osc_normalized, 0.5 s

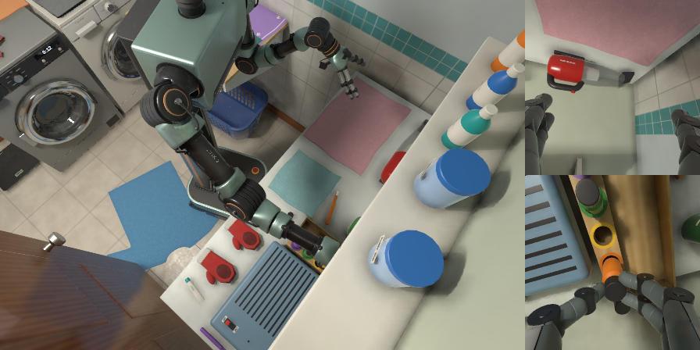R 636 -412 982, 11 1 -99, 53 85 6, 13, tips 0 -15 144, 12 15 146, -12 16 146. L 520 240 1146, 76 0 -64, -1 100 0, 126, tips 0 75 145, 12 -74 147, -12 -74 147. Base. Camera 433 -559 2033, -12 35 -93, 94 33 0

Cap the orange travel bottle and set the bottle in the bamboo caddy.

[-0.013, 0.007, -0.012, 0.000, 0.000, 0.000, 1.00, 0.000, 0.000, 0.000, 0.000, 0.000, 0.000, 0.000, 0.000, 0.000, 0.000, 0.000, 0.000, 0.000, 0.000, 0.000, -1.00, 0.000, 0.000, 0.000, 0.000, 0.000, 0.000, 0.000, 0.000, 0.000, 0.000, 0.000, 0.000]
